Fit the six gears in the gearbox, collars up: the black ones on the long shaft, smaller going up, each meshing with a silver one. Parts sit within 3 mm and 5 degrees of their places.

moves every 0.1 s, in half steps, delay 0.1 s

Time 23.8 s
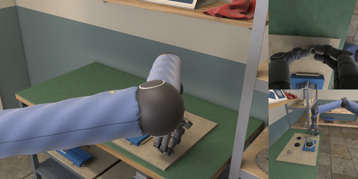C528 R525697500501600500434501425010t500480657i515513659m485513660e502587396

Rt500511495m500490496
Rt500512495i500490496m500489495
R496494499t500510496i500491496m500490495
R494482502t500509496
R491470505t500508496i500492496m500491495
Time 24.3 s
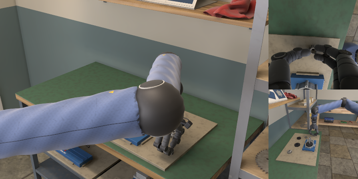C528 R525696500501600500434501425009t500481659i515512661m485513661e502587396

R477456521t500507496i500494497m500493496e495476520
R461450538t500506496i500495497m500494496e493466535
R445442555t500505497m500494497e491460550
R436436563i500496498m500495497e489456559
R433432566499500502500t500504498e488456561
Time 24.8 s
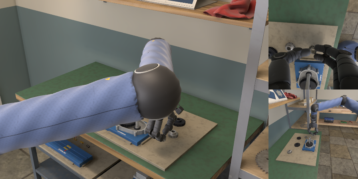C528 R514683511501600500434501425009t500481659i515512661m485512661e500577405

R435434564e486458562
R440442560e485462558
R443448557e484466554
R445462555e485474552
R447476550e489484549
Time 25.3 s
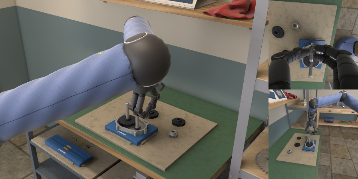C528 R499669527500600500434500425009t500480659i515512661m485512661e495566420

R461490538e492490538
R477500521
R488500508
hold
hold
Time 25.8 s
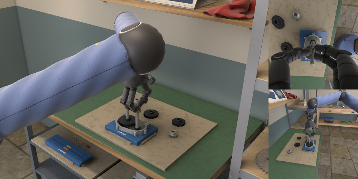C528 R493668533500600499434500425009t500480659i515512661m485512661e494565426

R498496499
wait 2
R498498499
R496502499
R496506499502500499500
R496508499
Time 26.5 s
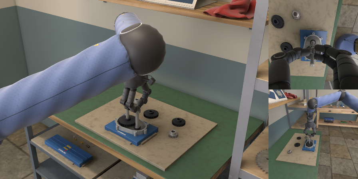C528 R493669533500600500434500425009t500480659i515512661m485512661e494565426

R498510499i500495497
R498510499t500505497m500494497
R498506499
hold
hold
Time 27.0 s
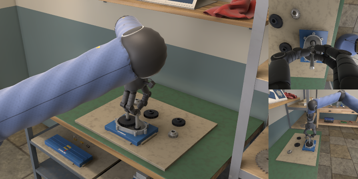C528 R493672533500600500434500425009t500480659i515512661m485512661e495567426

hold
R498502499
R498512499
R498522499
R498528499
R496530499
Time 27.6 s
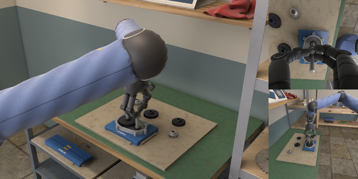C528 R493677533500600500434500425009t500480659i515512661m485512661e495569426

R496530499t500505498m500495498
R498530499i500496498
R498528499501500502500m500495497
R498524499
R498518499
